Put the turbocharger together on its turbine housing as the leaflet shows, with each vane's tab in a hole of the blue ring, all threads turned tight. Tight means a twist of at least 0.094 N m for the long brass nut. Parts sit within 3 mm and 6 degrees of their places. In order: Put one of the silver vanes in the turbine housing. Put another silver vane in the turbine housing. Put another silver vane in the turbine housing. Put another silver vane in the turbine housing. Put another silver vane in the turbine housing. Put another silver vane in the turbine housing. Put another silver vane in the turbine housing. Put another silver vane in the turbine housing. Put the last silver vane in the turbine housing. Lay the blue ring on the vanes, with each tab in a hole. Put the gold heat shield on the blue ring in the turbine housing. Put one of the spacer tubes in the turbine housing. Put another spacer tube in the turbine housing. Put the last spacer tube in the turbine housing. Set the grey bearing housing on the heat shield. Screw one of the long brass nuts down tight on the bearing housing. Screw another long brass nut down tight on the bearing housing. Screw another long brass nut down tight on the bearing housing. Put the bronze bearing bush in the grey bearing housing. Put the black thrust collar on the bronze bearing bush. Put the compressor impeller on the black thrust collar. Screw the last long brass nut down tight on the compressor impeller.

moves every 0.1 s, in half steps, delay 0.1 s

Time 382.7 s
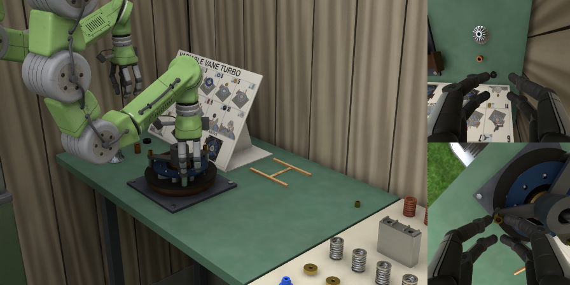C523 R478669597500600500476500597018t518482646i518517647m482510644r482489644e428624540 L424648694500600500436500577029t519523647i518478647m482477646r482523647e378597633

R489498513500376500500t500500501m500506502r500494502
R485498513500378500500t500500501m500505502
R483500510500378500500m500504501r500497501
R482500506500378500500
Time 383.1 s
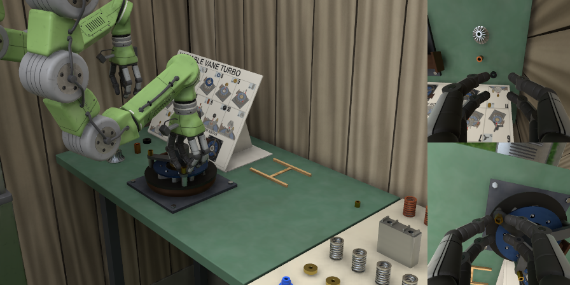C523 R475669600500600500410500543020t518482647i518518647m482516646r482484646e428622541 L424648694500600500436500577029t519523647i518478647m482477646r482523647e378597633

R482498502502378500500
R482498496500378500500r500499500
R479500492500376500500
R481500490500376500500
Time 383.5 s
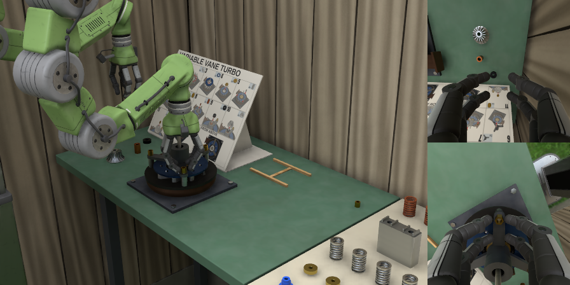C523 R471669600500600500409500458020t518482647i518518647m482518646r482483646e426620539 L424648694500600500436500577029t519523647i518478647m482477646r482523647e378597633

R485498487500378500500
R488498483500378500500
R492500481500378500500
R496500480500378500500
